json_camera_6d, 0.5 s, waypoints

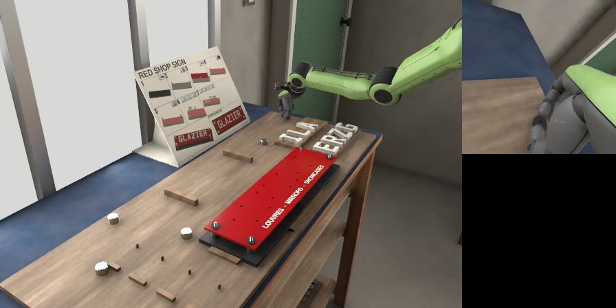R 201 -136 1529, -1 89 45, -18 -44 88, 6, tips 18 31 106, 18 61 108, 7 43 71, -10 40 63. Base. Camera 579, 1 -89 -45
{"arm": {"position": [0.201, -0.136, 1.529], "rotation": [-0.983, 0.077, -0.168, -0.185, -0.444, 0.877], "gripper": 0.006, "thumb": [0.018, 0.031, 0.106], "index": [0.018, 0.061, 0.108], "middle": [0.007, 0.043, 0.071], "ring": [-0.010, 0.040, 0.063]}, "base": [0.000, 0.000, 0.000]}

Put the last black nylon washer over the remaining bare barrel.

{"arm": {"position": [0.202, -0.180, 1.482], "rotation": [-0.993, 0.045, -0.110, -0.118, -0.450, 0.885], "gripper": 0.000, "thumb": [0.018, 0.037, 0.103], "index": [0.019, 0.055, 0.105], "middle": [0.007, 0.043, 0.067], "ring": [-0.010, 0.041, 0.058]}, "base": [0.000, 0.000, 0.000]}
